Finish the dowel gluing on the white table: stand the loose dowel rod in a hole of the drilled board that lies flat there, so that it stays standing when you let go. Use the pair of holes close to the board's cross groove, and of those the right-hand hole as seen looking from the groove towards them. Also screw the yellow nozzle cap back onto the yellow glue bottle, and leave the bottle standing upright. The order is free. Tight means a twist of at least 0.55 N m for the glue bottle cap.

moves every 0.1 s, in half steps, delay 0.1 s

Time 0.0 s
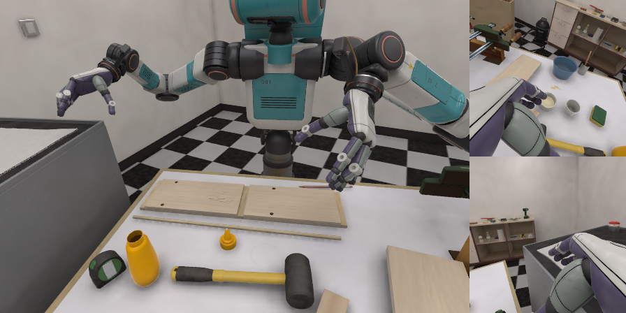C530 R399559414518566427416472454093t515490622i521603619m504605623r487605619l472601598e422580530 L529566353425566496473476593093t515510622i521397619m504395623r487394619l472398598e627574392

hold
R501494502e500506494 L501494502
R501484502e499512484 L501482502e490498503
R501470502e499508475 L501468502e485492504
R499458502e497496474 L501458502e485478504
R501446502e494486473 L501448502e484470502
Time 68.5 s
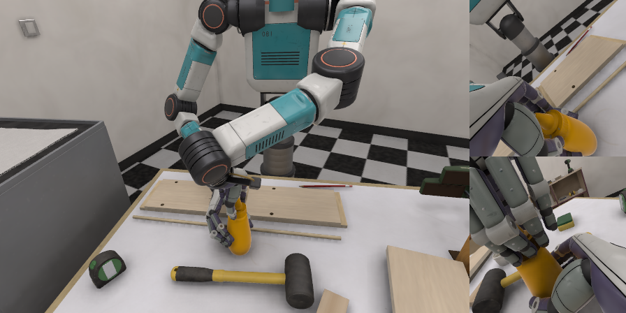C530 R492629372564543436429500429054t515514622i521581623m504585623r488583619l472579607e442589489 L492610373500600500469500405034t515480622i522430623m504433623r488436620l472435608e546542389

Lr500503500
Lt504461484
hold
L500500500500518500500
L500500500500546500500
L500500500500546500500
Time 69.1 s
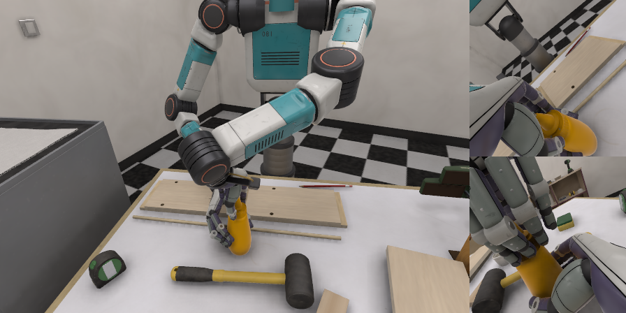C530 R492629371564543436429500429054t515514622i521581623m504585623r488582619l472579607e442589489 L492610373499600500460500408034t517481622i522431623m505434623r488439620l472437608e543541391

L501500502499524498500t500461484m500513495
hold
Lt495461484
hold
L502500499500512500500
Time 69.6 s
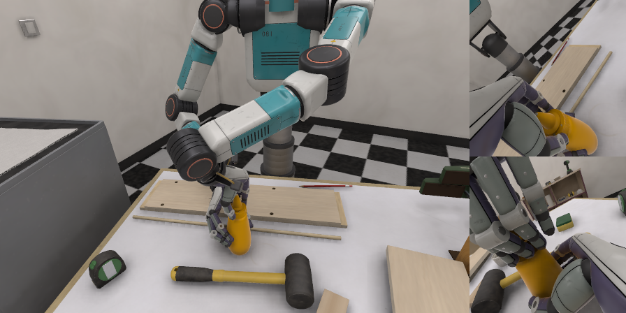C530 R492629372563543435429500430054t516514622i521581623m505584623r488582619l472579607e443589489 L492610373500600500446500416033t522481622i522430623m503435623r488439620l472437608e541540392

L504500499500528500500t494462484
L502500499500530500500
L501500502
Lt490462484i499527492m502511496
hold
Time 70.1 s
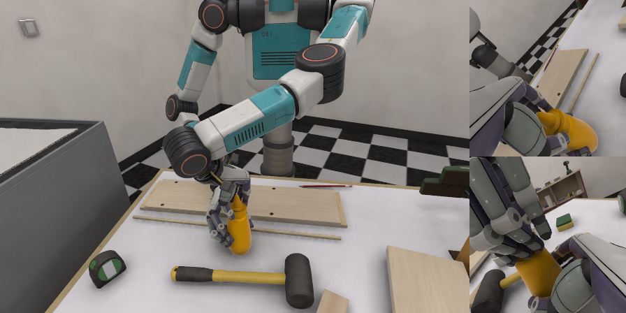C530 R492629371563543435428499430054t516514623i520581623m505584623r488582619l472579607e443589489 L492610373500600500434500425032t524480622i521430623m503436622r488439620l472437608e539540392

Lt488462484
L500500500500510500500
L502500499500522500500t487462483i500528491
L502500499500522500500
Lt485462483
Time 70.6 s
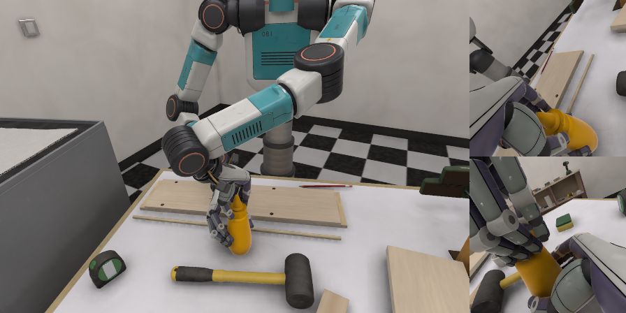C530 R493629371563543435428499431054t517514623i520581623m505584623r488582619l472579607e443589489 L492610373500600501428501431032t524480621i518430623m503436623r488439620l472437608e538539393

L500500500498506501500
hold
Lt488463485
Lt494481495i502514497m501506498
Lt500500499i500499500m500499500
